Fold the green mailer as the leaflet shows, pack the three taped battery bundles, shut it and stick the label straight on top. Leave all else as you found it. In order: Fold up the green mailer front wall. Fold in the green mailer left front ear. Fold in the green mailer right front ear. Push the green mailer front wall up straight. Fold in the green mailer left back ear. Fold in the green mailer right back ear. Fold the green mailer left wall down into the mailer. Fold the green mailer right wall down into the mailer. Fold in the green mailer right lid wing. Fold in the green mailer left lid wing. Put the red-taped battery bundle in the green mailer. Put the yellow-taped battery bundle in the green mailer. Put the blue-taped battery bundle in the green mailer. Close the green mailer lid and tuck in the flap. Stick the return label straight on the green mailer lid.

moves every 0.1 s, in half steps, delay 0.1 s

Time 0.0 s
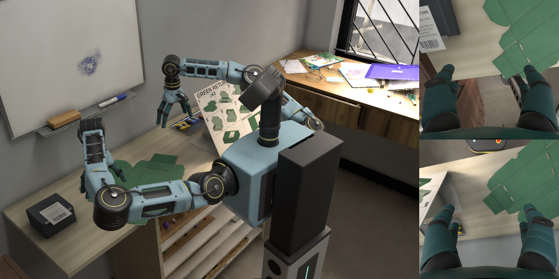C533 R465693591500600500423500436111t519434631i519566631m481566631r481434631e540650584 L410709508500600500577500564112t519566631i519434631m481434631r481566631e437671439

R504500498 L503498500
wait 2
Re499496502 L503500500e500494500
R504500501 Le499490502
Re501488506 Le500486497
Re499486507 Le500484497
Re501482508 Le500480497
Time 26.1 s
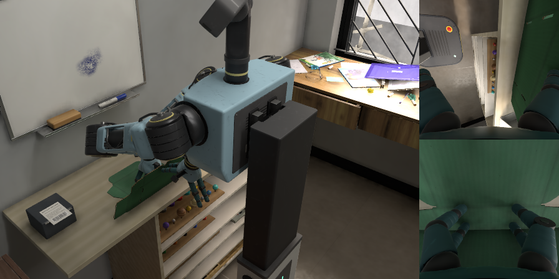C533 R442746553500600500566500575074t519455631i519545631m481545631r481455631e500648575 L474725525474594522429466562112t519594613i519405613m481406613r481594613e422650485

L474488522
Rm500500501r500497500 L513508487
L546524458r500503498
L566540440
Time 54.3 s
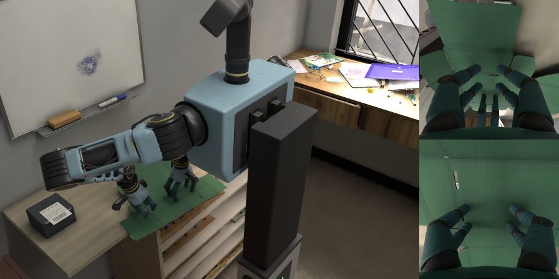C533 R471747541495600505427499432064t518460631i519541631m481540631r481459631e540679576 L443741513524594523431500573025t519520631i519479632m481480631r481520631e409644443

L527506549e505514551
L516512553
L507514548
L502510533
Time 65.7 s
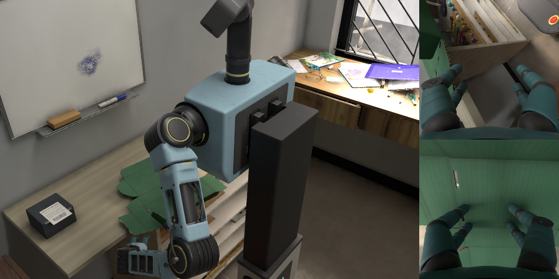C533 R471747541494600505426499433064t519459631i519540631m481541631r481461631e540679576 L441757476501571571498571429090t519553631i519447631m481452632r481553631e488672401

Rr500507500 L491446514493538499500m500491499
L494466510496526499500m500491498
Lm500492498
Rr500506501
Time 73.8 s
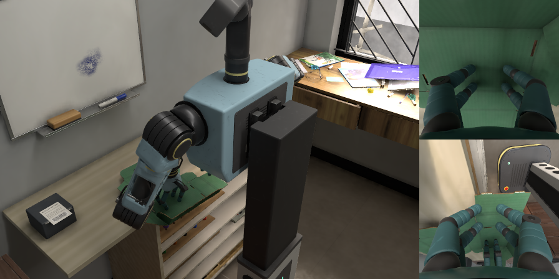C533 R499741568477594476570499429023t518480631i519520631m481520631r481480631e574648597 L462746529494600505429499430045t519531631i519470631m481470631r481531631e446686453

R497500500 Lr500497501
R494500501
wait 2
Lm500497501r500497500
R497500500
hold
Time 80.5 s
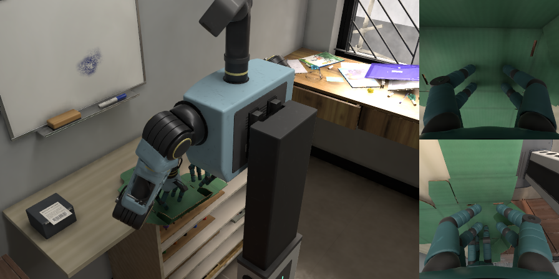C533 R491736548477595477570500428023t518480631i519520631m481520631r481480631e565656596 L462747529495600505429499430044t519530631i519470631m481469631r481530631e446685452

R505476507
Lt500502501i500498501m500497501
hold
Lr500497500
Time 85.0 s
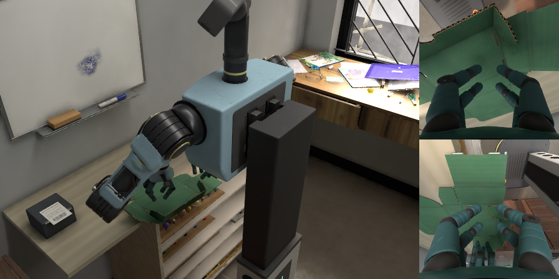C533 R492730550477595477570500428023t518480631i519520631m481520631r481480631e568652597 L453733522486599502407488465024t519520631i519480631m481481631r481520631e430676451

R501500498 L527484483499538510500e482482509
L531482482500542513500e476476514
L532482480500544513500e472472521
L534484479500546513500e471468525
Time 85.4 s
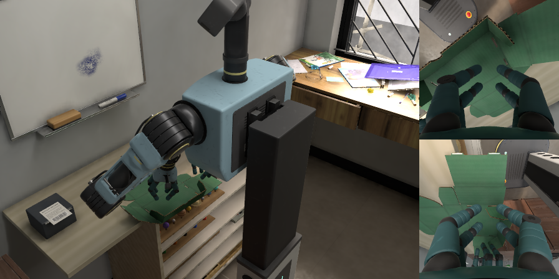C533 R492730550477595477570500428023t518480631i519520631m481520631r481480631e568652597 L457730520481598506403482484024t519520631i519480631m481481631r481520631e427673452

L534488479500546513500e473468527
L532492477498546512500e475468526
L532496474498546512500e482474524
L530498473500544513500e484476526
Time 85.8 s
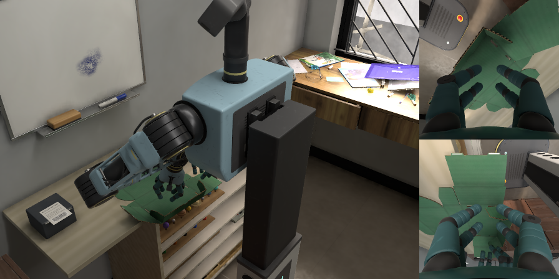C533 R492730550477595477570500428023t518480631i519520631m481520631r481480631e568652597 L462728517476596512404475510024t519520631i519480631m481481631r481520631e423668456

L532500472500544513500e484474528
L532502472500544513500e486472535
L532502472500546513500e488470539
L530504470500546513500e492476535
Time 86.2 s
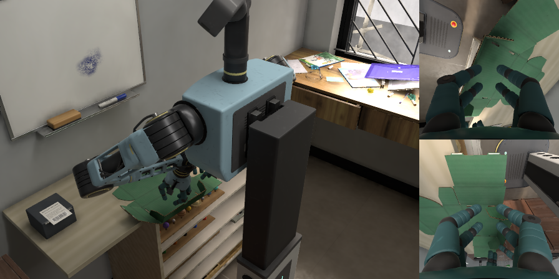C533 R492730550477595477570500428023t518480631i519520631m481520631r481480631e568652597 L467728513473594518412468534024t519520631i519480631m481481631r481520631e420664461

L530504470500546513500
L529510472498544512500
L526516475498542512500e503486537
L510534488498532509500e504482542
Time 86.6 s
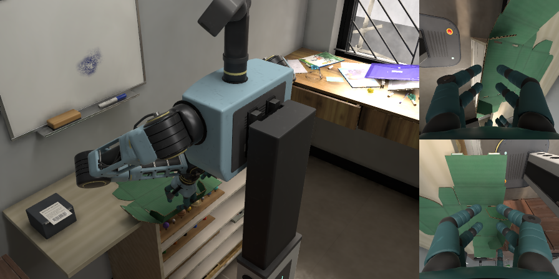C533 R492730550477595477570500428023t518480631i519520631m481520631r481480631e568652597 L472729509471592526426461555024t519520631i519480631m481481631r481520631e419661466

L496550502e504480542
L487558513500508503500e506488531
L486552514e505492522
L491534508
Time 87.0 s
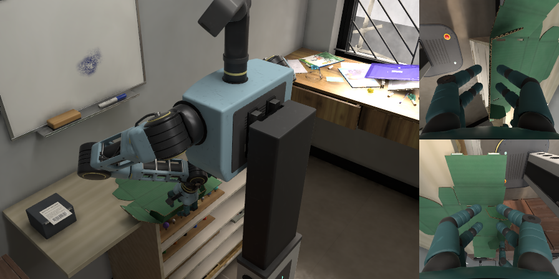C533 R492730550477595477570500428023t518480631i519520631m481520631r481480631e568652597 L473736508471591529436459565024t519520631i519480631m481481631r481520631e420659472

hold
L498504499
hold
hold
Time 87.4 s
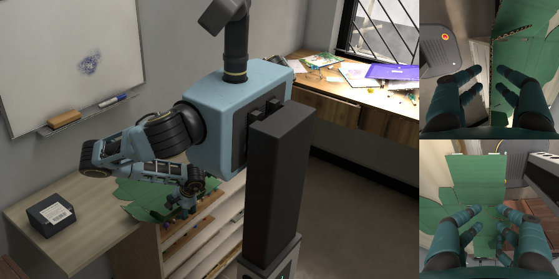C533 R492730550477595477570500428023t518480631i519520631m481520631r481480631e568652597 L471740510471591530436459565024t519520631i519480631m481481631r481520631e421658474

hold
hold
R504498495 L498498496
hold
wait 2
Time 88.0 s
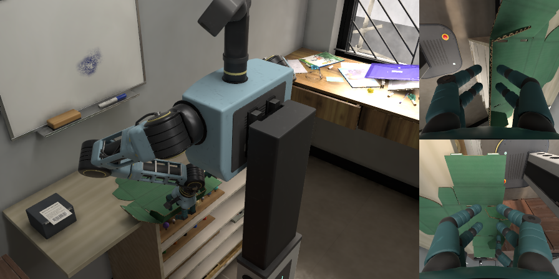C533 R493730549477595477570500428023t518480631i519520631m481520631r481480631e568652597 L471740509471591530436459565024t519520631i519480631m481481631r481520631e421658473

hold
Lt500496500i500504500m500505500r500495500
hold
Lt500496500m500505500r500495500
Lt500496500i500504500m500505500r500495500
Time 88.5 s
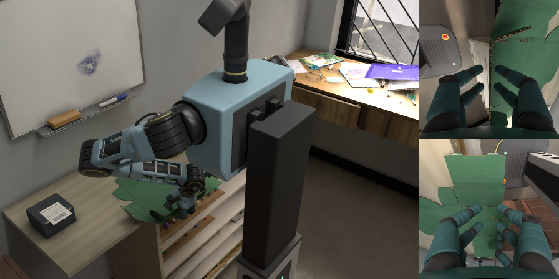C533 R493730549477595477570500428023t518480631i519520631m481520631r481480631e568652597 L471740509471591530436459565018t519517631i519483631m481484631r481516631e420658473

Lt500496500i500504500m500505500r500495500
Lt500496500i500504500m500505500r500495500
Lt500496500i500504500m500505500r500495500
Lt500496500i500504500m500505500r500495500
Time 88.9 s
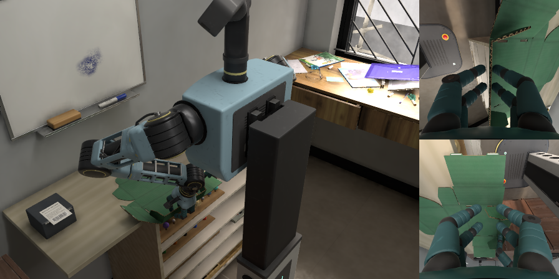C533 R493730549477595477570500428023t518480631i519520631m481520631r481480631e568652597 L471740509471591530436459565009t519512631i519487631m481489631r481511631e420658473

Lt500496500i500504500m500505500r500495500
Lt500496500i500504500m500505500r500495500
Lt500496500i500504500m500500499r500500499
Lt500501500i500504500m500500499r500500499
Lt500498499i500503499m500506498r500494498
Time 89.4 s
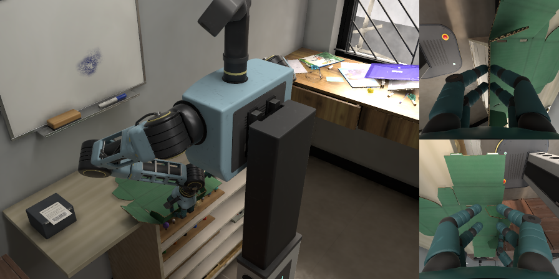C533 R493730549477595477570500428023t518480631i519520631m481520631r481480631e568652597 L471740509471591530436459565000t519508631i519491631m481491632r481509632e420658473

Lt500494497i500508496m500513495r500487495
Lt500489495i500513493m500518492r500482492
Lt500489495i500514492m500518491r500482491
Li500514493
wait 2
L486500498500498500500
L470500498500494500500
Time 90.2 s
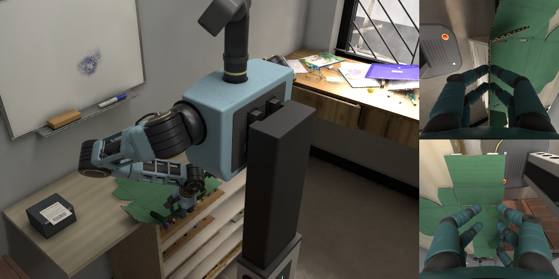C533 R493730549477595477570500428023t518480631i519520631m481520631r481480631e568652597 L471740509471591530436459565000t519507630i519493630m481493631r481507631e420658473

L457500498500490500500
L453498497500490500500
L453498497500490500500
L456498497499490502500
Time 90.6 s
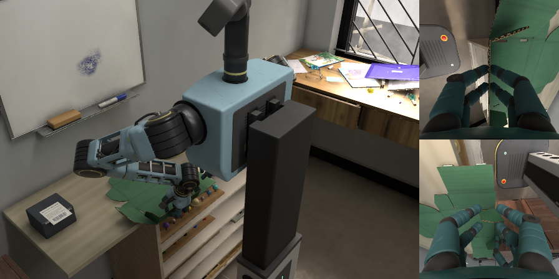C533 R493730549477595477570500428023t518480631i519520631m481520631r481480631e568652597 L465740509471591529434459563000t519507630i519493630m481493631r481507631e418656470

L469500497
hold
hold
hold
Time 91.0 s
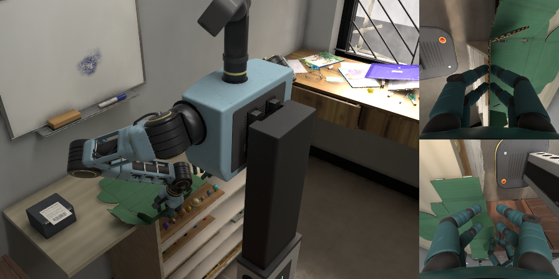C533 R493730549477595477570500428023t518480631i519520631m481520631r481480631e568652597 L459740509469591527431459560000t519507630i519493630m481493631r481507631e415653467

hold
R483494502504484501500t500488500i500512500m500511500r500488500 Lt500495498i500507497m500509496r500491496
R466490506507468501500t500476500i500524500m500523500r500476500 Lt500499500i500499500m500501500r500501500
R453484510510456501500t500476500i500524500m500524500r500476500 Lt500502500i500498500m500498500r500502500
R450484510510454501500 L500498497t500504500i500496500m500496500r500504500
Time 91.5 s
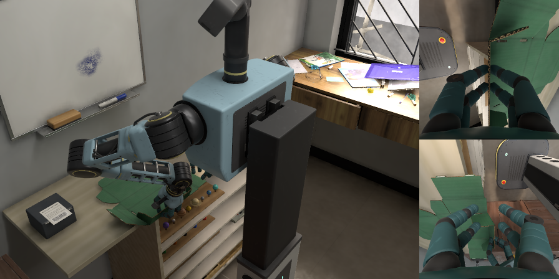C533 R491730550478595477575501433041t518470632i519528631m481528632r481472632e566653597 L459740509469591527431459560000t519507631i519492631m481493632r481507631e415653467

R450482510510452501500 L505484494t500511500i500490500m500488500r500511500e496492505
R451484509512452502500 L513470490502500501500t500523500i500477500m500476499r500523499e496490505
R450486507513452500500i500502500 L523464485t500528501i500468500m500468499r500532499e498492506
R450488507513452500500 L529466480t500536500i500462500m500463499r500538499e501498506
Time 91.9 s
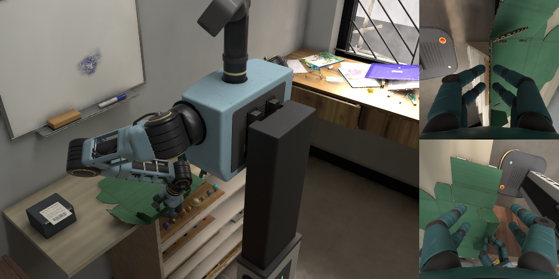C533 R482727552484596477590504456073t518455631i519544631m481545631r481456631e556653598 L460738509469591527431459560019t519518631i519483631m481482632r481517632e415653468

R448492503512452502500 L535480477500502500500t500538499i500463500m500461499r500540499
R448496500512452502500 L538496477t500541491i500460492m500459492r500541492
R447500498512452502500 L540510476497500497500t500542482i500456482m500458483r500542483
R449502496513452500500 L543516476t500531482i500465481m500466481r500533481e520526514
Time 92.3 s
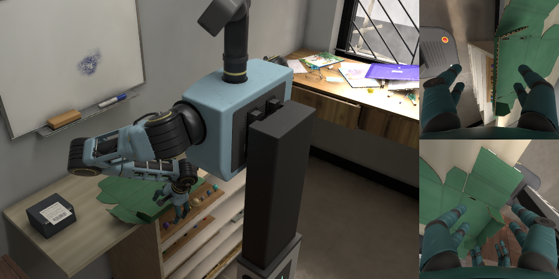C533 R474726553490597480598507483074t518454631i519545631m481545631r481455631e545654598 L465734506469591527432458560107t519563631i519440631m481439631r481561631e416654469

R447504495512452502500 L543520476497500495500t500518488e521522518
R448504493512452502500 L543520476e522520524
R445506494512452502500 L543522476497500495500t500504497r500506495e523520522
R447506495512452502500 L543520476e523520522
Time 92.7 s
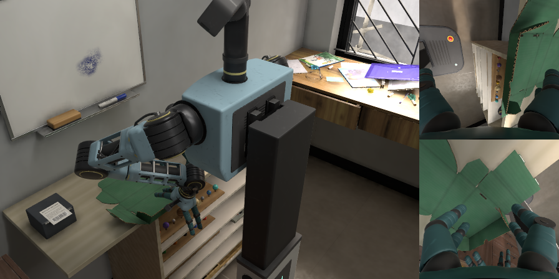C533 R465727553495599484599507511074t518454631i519545631m481545631r481455631e534654596 L472737502471592526431461561112t519592614i519407614m481407614r481589617e419658471

R448506493512452502500 L543520476495500496500e525522521
R448504493512452502500 L540520476e526522519
R448504493512452502500 L542522478497500497500e527522517
R447504495512452502500 L542524478498500496500e528522516
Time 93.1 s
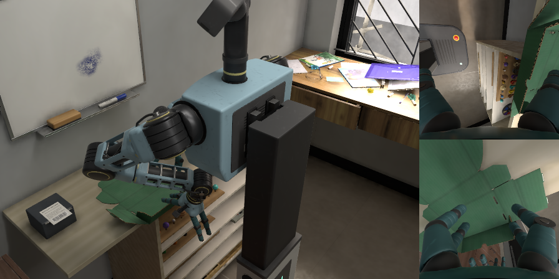C533 R456728552498599489592506538074t518454631i519545631m481545631r481455631e523653592 L478741498472593524430463561112t519595613i519407614m481406613r481591615e424662475

R447506492512452502500 L540528484498500496500e528522516
R445510488512454502500 L537532490e530522514
R437522476512456502500 L532538496e531522516
R431540464510462501500 L528538500498500499500e531520513
